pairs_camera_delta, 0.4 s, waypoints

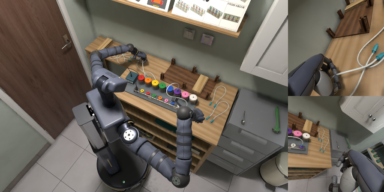R 279 139 1093, 3 58 82, 86 -43 27, 15, tips 17 26 107, 17 68 108, 6 44 74, -10 40 66, -22 39 60. L -11 -317 1806, 3 58 81, -97 21 -11, 0, tips 18 -37 107, 20 -51 108, 7 -45 63, -10 -43 56, -22 -41 51. Base. Camera 2204, -3 -58 -81

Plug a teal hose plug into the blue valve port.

R: position x=+0 y=+0 z=+0 thumb thumb_x=+0 thumb_y=+0 thumb_z=+0 index index_x=+0 index_y=+0 index_z=+0 middle middle_x=+0 middle_y=+0 middle_z=+0 ring ring_x=+0 ring_y=+0 ring_z=+0 little little_x=+0 little_y=+0 little_z=-1 | L: position x=-1 y=-32 z=-25 rotation rx=-0.1 ry=-0.1 rz=+0.1 thumb thumb_x=+0 thumb_y=-10 thumb_z=-5 index index_x=+1 index_y=+9 index_z=-6 middle middle_x=+0 middle_y=+0 middle_z=+0 ring ring_x=+0 ring_y=+0 ring_z=+0 little little_x=+1 little_y=+0 little_z=+0 | base forward=+0 left=+0 turn_left=+0.0
